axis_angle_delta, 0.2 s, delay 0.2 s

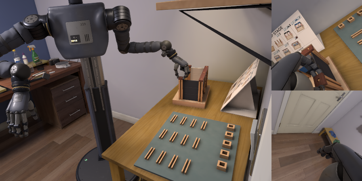R 483 -208 253, 0 0 -100, 100 0 0, 96, tips 15 -12 123, 21 106 124, 4 106 125, -13 107 122, -28 104 102. L 55 575 201, 0 0 -100, -54 -84 0, 24, tips 14 -27 124, 24 -65 126, 6 -67 125, -10 -41 57, -21 -40 53. Base. Camera 1176 178 664, -90 7 -42, 12 99 -9

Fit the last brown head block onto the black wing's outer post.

right position: 0.0 0.0 0.0
left position: -0.3 0.2 0.0; rotation: -0.03 -0.94 0.34 1.5; gripper: 0.9; thumb: 0.3 -2.2 -0.7; index: -0.2 1.2 -0.4; middle: 0.0 0.8 -0.3; ring: -0.1 -0.1 -0.1; little: 0.0 -0.2 -0.2
